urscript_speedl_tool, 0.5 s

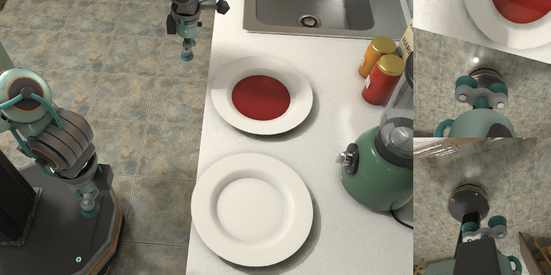R -204 655 304, 0 100 0, -9 0 -100, 40. L -48 720 741, 0 100 0, -9 0 -100, 40. Camera 1751, 0 84 55, 100 0 0

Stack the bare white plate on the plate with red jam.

speedl(in_tool([0.000, 0.000, 0.018, 0.00, 0.00, 0.00]), a=5) # right
rq_move(0) # right
speedl(in_tool([0.000, 0.000, 0.018, 0.00, 0.00, 0.00]), a=5) # left
rq_move(0) # left
